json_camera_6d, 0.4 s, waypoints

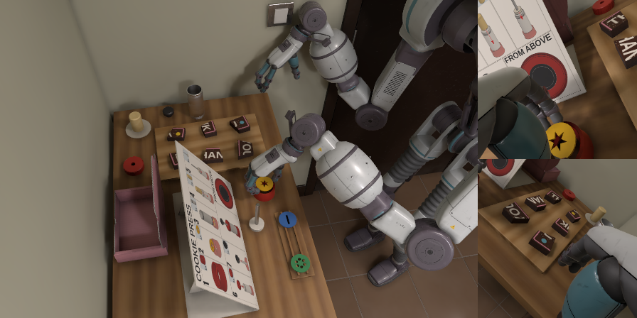R 147 -281 1516, 0 60 80, -90 35 -26, 119, tips 21 -14 152, 30 130 154, 6 130 155. L 81 73 1330, 1 59 80, 91 -34 24, 51, tips 22 -21 153, 30 -93 155, 6 -92 154. Base. Camera 2022, 0 -60 -80
{"right": {"position": [0.147, -0.281, 1.516], "rotation": [0.430, 0.719, -0.546, -0.903, 0.345, -0.257], "gripper": 0.119, "thumb": [0.021, -0.014, 0.152], "index": [0.030, 0.130, 0.154], "middle": [0.006, 0.130, 0.155]}, "left": {"position": [0.081, 0.073, 1.330], "rotation": [-0.417, -0.730, 0.542, 0.909, -0.338, 0.244], "gripper": 0.051, "thumb": [0.022, -0.021, 0.153], "index": [0.030, -0.093, 0.155], "middle": [0.006, -0.092, 0.154]}, "base": [0.000, 0.000, 0.000]}

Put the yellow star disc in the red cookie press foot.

{"right": {"position": [0.147, -0.281, 1.516], "rotation": [0.430, 0.719, -0.546, -0.903, 0.345, -0.257], "gripper": 0.119, "thumb": [0.021, -0.014, 0.152], "index": [0.030, 0.130, 0.154], "middle": [0.006, 0.130, 0.155]}, "left": {"position": [0.080, 0.063, 1.317], "rotation": [-0.417, -0.730, 0.542, 0.909, -0.338, 0.243], "gripper": 0.064, "thumb": [0.021, -0.014, 0.153], "index": [0.030, -0.101, 0.155], "middle": [0.006, -0.100, 0.154]}, "base": [0.000, 0.000, 0.000]}
